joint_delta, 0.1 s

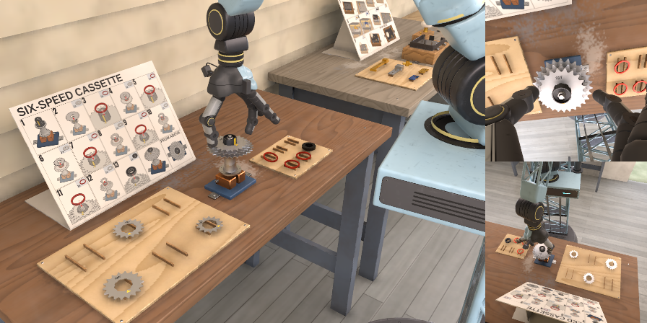R joints -32 29 -32 124 29 35 89, 580 43 145, -1 2 -100, -36 -93 -2, 92, tips 0 -58 176, 30 124 157, 0 57 178, -30 123 159. Torso joints 549. Camera 19 995 693, 42 -76 -50, -87 -49 0

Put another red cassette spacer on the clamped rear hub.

R490488489498488513511501t500499500i500501500m500500500r500502498
